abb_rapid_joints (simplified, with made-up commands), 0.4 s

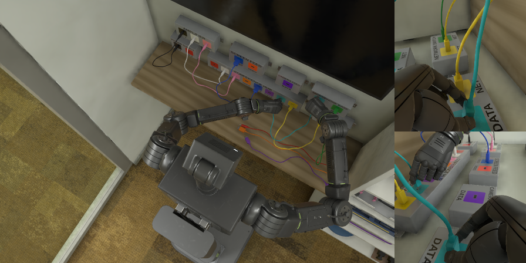R joints 39 42 -31 104 66 -57 -69, 595 -166 1145, 73 0 -69, 3 100 3, 5, tips 13 26 104, 13 50 106, 6 38 52, -8 36 47, -18 35 43. L joints 33 20 -54 88 29 -26 -54, 594 -18 996, 83 -5 -55, -1 99 -11, 3, tips 13 -29 104, 18 -52 106, 6 -37 53, -9 -36 47, -19 -36 42. Torso joints 879. Base. Camera -109 -155 2504, 25 24 -94, 53 -85 -7
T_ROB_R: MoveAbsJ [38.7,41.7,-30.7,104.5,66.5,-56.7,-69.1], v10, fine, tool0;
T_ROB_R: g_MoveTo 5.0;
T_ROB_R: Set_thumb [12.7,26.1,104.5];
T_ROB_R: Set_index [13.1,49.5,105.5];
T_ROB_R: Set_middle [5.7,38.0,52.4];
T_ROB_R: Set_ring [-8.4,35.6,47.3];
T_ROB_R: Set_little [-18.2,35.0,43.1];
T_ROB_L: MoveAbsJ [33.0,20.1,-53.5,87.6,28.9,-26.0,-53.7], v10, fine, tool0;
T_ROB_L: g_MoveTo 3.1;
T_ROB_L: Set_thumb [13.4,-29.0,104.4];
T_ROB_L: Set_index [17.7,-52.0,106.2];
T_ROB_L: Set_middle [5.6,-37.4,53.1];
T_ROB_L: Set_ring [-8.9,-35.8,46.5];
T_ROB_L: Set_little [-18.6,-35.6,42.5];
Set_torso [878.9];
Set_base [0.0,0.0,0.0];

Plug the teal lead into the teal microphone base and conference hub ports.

T_ROB_R: MoveAbsJ [38.1,42.4,-30.4,105.9,66.3,-56.8,-68.2], v20, fine, tool0;
T_ROB_R: g_MoveTo 0.0;
T_ROB_R: Set_thumb [12.1,42.1,99.4];
T_ROB_R: Set_index [16.0,33.8,99.6];
T_ROB_R: Set_middle [5.7,38.0,52.3];
T_ROB_R: Set_ring [-8.5,36.0,47.2];
T_ROB_R: Set_little [-18.0,35.1,43.1];
T_ROB_L: MoveAbsJ [30.2,20.6,-52.1,91.5,25.9,-27.8,-52.4], v40, fine, tool0;
T_ROB_L: g_MoveTo 0.0;
T_ROB_L: Set_thumb [14.5,-44.6,98.5];
T_ROB_L: Set_index [15.7,-35.1,99.8];
T_ROB_L: Set_middle [5.6,-37.0,53.6];
T_ROB_L: Set_ring [-8.6,-35.5,46.8];
T_ROB_L: Set_little [-18.1,-35.1,42.8];
Set_base [0.4,0.0,0.0];
